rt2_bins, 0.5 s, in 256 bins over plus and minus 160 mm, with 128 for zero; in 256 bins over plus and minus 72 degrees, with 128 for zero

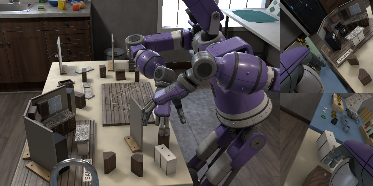R 289 158 86, 0 0 -100, 25 97 0, 73, tips 15 3 124, 24 91 125, 6 91 125, -10 40 66. L 347 424 289, 0 0 -100, -98 18 0, 96, tips 15 12 123, 21 -106 124, 4 -106 125, -13 -107 122. Base. Camera 534 1313 831, -11 -89 -44, -99 12 1

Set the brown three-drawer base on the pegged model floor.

0 128 128 110 128 127 128 105 128 132 128 128 123 128 128 122 128 128 128 128 128 128 128 128 128 128 0 128 128 128 128 128 128 128 128 128 128 128 128 128 128 128
